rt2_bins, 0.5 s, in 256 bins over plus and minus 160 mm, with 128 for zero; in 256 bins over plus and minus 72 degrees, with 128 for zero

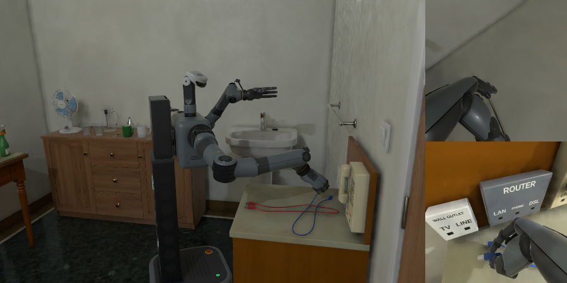R 573 -419 49, 45 45 -77, 46 -86 -23, 0, tips 15 36 122, 24 57 124, 6 45 64, -13 42 56. L 542 121 446, 58 -81 10, -81 -58 5, 96, tips 17 13 122, 29 -106 123, 6 -107 125, -18 -107 121. Base. Camera -222 -1670 661, 22 94 -26, 97 -23 -3

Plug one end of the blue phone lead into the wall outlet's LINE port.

0 128 130 133 138 130 121 255 128 128 128 128 128 128 128 128 128 128 128 128 128 128 128 128 128 128 0 128 128 128 128 128 128 128 128 128 128 128 128 128 128 128
